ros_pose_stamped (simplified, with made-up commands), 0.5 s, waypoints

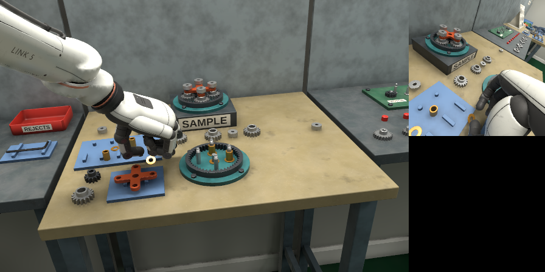R 630 -157 875, 22 13 -97, 34 -94 -5, 11, tips 24 44 155, 25 90 157, 9 62 105, -14 57 94, -30 56 85. Base. Camera -70 -291 1289, 88 1 -47, -2 -100 -6
pose: {position: {x: 0.6305, y: -0.1567, z: 0.8754}, orientation: {x: -0.978, y: -0.168, z: -0.119, w: 0.044}}
gripper: {position: 0.0106}
thumb: {thumb_x: 0.0243, thumb_y: 0.0442, thumb_z: 0.1548}
index: {index_x: 0.0251, index_y: 0.0904, index_z: 0.1565}
middle: {middle_x: 0.0087, middle_y: 0.0616, middle_z: 0.1052}
ring: {ring_x: -0.0142, ring_y: 0.0571, ring_z: 0.0936}
little: {little_x: -0.0304, little_y: 0.0558, little_z: 0.0848}
base: {forward: 0.0000, left: 0.0000, turn_left: 0.000}

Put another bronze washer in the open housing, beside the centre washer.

pose: {position: {x: 0.6292, y: -0.1549, z: 0.8687}, orientation: {x: -0.983, y: -0.064, z: -0.171, w: -0.001}}
gripper: {position: 0.0104}
index: {index_x: 0.0249, index_y: 0.0899, index_z: 0.1568}
middle: {middle_x: 0.0087, middle_y: 0.0614, middle_z: 0.1058}
ring: {ring_x: -0.0141, ring_y: 0.0576, ring_z: 0.0938}
little: {little_x: -0.0300, little_y: 0.0559, little_z: 0.0848}
